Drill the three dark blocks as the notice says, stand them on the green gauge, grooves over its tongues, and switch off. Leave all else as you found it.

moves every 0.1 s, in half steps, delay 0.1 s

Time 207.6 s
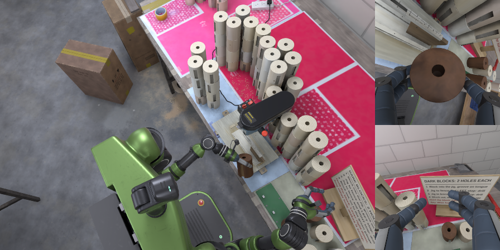C565 R605793292585542532535500406040t500471645i512528647m488528646e515840243 L535857348561578487557446438075t500546645i512454646m488455646e420841320

L573500387535528492500
L573502387535528492500
L575504389533530490500
L575506389533530490500
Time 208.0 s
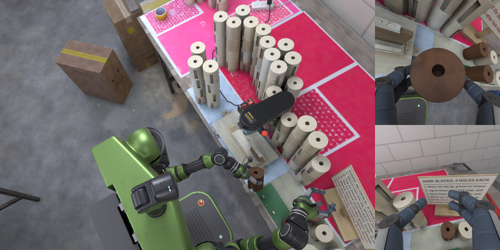C565 R605793292585542531534500406040t500471645i512528647m488528646e516840243 L547858329563578494542460419075t500546645i512454646m488455646e422842328

L575506391533530490500
R496498499 L576508394536528490500
L576512400536528490500
L573518410535528492500
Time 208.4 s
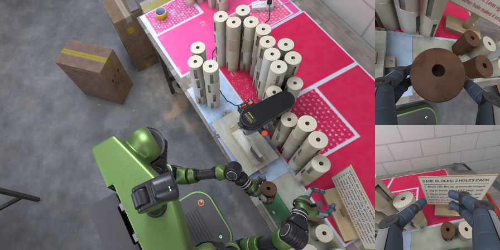C565 R605793292585542531534500406040t500471645i512528647m488528646e515840243 L561859310566575499525477406075t500546645i512454646m488455646e434843332

L569520422532528492500
R497498500 L561520436528524494500
L548516449522520495500
L530510465515514497500
